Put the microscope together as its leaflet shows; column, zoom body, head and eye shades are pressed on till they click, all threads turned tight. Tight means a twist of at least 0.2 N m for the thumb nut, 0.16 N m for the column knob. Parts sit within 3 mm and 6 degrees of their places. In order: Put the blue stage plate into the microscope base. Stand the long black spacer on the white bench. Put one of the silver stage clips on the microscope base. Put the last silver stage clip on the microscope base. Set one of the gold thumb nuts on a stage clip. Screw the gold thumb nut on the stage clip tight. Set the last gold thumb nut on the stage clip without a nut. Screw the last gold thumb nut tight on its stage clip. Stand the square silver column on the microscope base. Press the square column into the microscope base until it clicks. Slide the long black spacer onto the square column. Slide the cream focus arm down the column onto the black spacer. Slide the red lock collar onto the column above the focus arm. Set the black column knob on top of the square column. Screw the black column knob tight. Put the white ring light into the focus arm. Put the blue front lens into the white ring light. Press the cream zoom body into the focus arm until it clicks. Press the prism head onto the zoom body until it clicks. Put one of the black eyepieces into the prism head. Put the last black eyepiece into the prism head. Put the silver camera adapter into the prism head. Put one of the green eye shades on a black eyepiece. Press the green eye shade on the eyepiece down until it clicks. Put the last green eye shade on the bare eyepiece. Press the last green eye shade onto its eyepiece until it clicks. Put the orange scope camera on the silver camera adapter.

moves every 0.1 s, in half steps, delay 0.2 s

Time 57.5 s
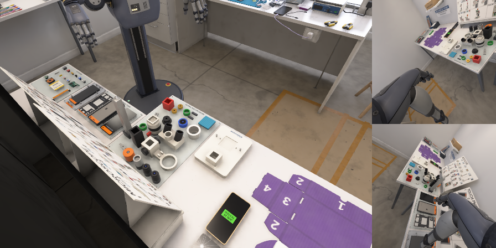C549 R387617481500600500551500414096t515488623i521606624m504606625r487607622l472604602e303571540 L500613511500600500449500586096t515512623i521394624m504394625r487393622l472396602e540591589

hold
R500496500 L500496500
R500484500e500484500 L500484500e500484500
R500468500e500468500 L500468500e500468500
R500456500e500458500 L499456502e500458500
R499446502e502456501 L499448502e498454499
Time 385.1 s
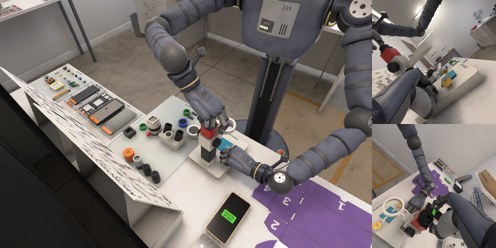C549 R509627359500600500581500441043t517521624i524579626m506580626r490541565l478539559e469595447 L525683363449577538552563443000t521456580i517451625m506456574r490460566l478461560e626635363

R500504493t485498501
Rt483505501i500495500m500495500
Rt488505500
Rt495505500i500494500m500494500
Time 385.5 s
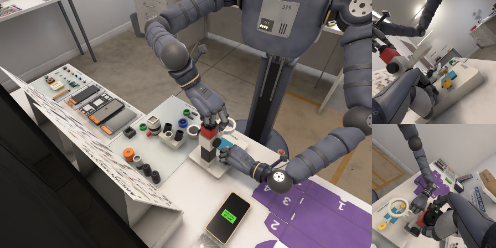C549 R509627361500600500580500440051t524513625i524579626m506580626r490541565l478539559e468596449 L524683363449577538552563443000t521456580i517453624m506456574r490460566l478461560e626635363

Rt498505500i500494500m500494500
Ri500494500m500494500
Rt499505500i500494500m500494500
Rt500505500i500494500m500494500
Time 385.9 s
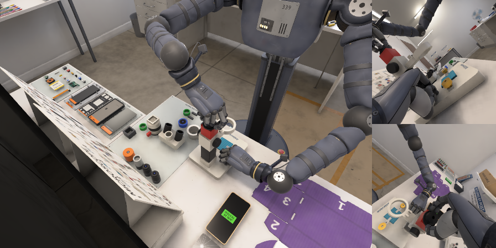C549 R509627361500600500580500440036t515520625i524571626m506572626r490541565l478539559e468596449 L524683363449577538552563443000t521456580i517453624m506456574r490460566l478461560e626635363

Rt500501500i500494500m500494500
Ri500494500m500499500
Li504517492
R498506499t501515497i499494498m500493497r500500499l501500499
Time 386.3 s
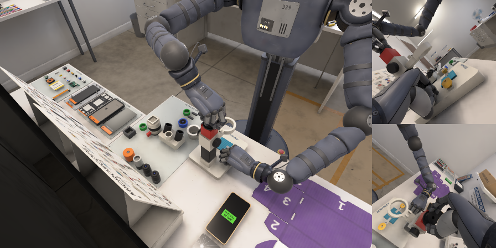C549 R509627361500600500580500440029t515521625i524564626m506567626r490541565l478539559e468596449 L524683363449577538552563443000t521456580i517452624m506456574r490460566l478461560e626635363

Rt502523494i498491497m500489496r500500497l501500497
Rt501521495 Li504516493
Rt501516496i498492497m500495498r500500497
Rt501519495i498490496m499493497r500500497l501500498 L506532501
Rt501522494i498489496m499492497l501501498
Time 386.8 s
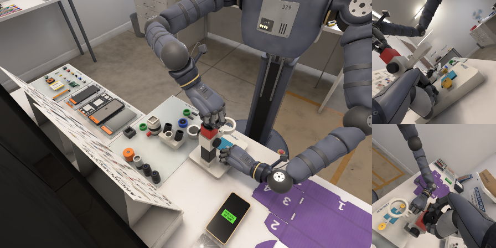C549 R509627361500600500580500440025t516524625i524563626m507564625r490541563l479539557e468596449 L524683363449577538552563443000t521456580i517453624m506456574r490460566l478461560e626635363

Rr500501497l500500498 Li503514494
Rl500500498
Rr500501497l500500498
hold
R499504495r500501498l500501498 Li503513494
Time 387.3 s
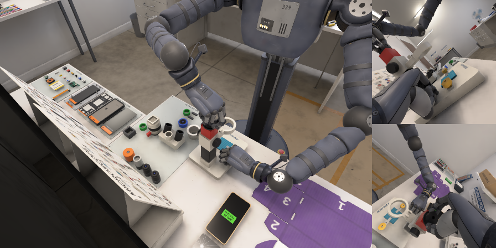C549 R509627362500600500580500440025t515524624i524563625m506564625r490541559l479540554e468596449 L524683363449577538552563443000t521456580i517453624m506456574r490460566l478461560e626635363

hold
Rt501523493i498489496m500491496r500501499 Li503514494
Rt501525492i498487496m500490496l500501499 Li503514494
Rt502529490i497485495m500488495
R499504495500526500500 Li503513494
R499506495502564501500e485490521 Li502512495
R497504494500574500500i498486495
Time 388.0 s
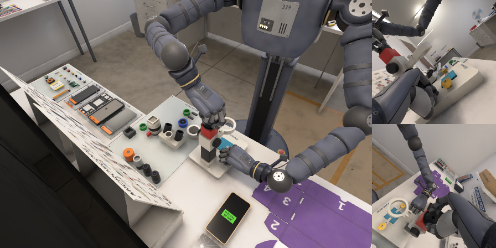C549 R509627361500600500579500438024t515524624i524563625m506564625r490543556l478542551e468596449 L524683363449577538552563442000t521456580i517454624m506456574r490460566l478461560e626635362

R495504493498546499500t508530491i498488496m499487495 Li502512495
Rt512529490
Rt514530490i497490496m498486494 Li500512495
hold
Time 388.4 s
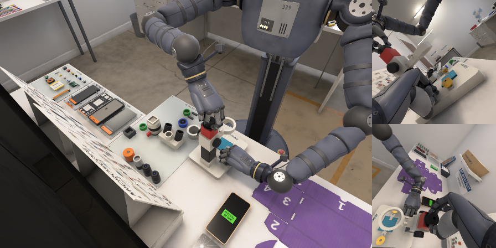C549 R510627362501600500551500414023t507525624i524559625m507565625r490543556l478542551e465594453 L524683363449577537553563443000t521456580i520452625m506456574r490460566l478461560e626635362

Rt510519496i498494498m499491497
Rt502503500i500499500m500498500 Li500511495
Rt500499500i500501500m501501500
Rt500498500i500503500m500503500
